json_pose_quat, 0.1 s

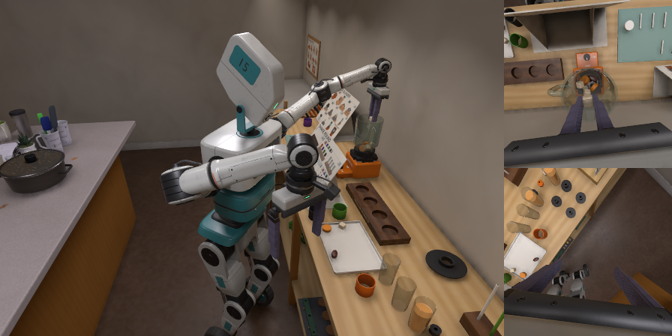R 430 -359 361, 0 0 -100, -42 -91 0, 128. L 386 664 323, 0 -1 -100, -64 77 -1, 24. Base. Camera 651 -913 932, -46 73 -51, 85 52 -2
{"right": {"position": [0.430, -0.359, 0.361], "rotation": [0.002, 0.977, -0.215, 0.001], "gripper": 0.128}, "left": {"position": [0.386, 0.664, 0.323], "rotation": [0.004, 0.339, -0.941, 0.004], "gripper": 0.024}, "base": [0.000, 0.000, 0.000]}

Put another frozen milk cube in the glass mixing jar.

{"right": {"position": [0.430, -0.360, 0.361]}, "left": {"position": [0.386, 0.672, 0.279], "rotation": [0.001, 0.338, -0.941, 0.001], "gripper": 0.021}}
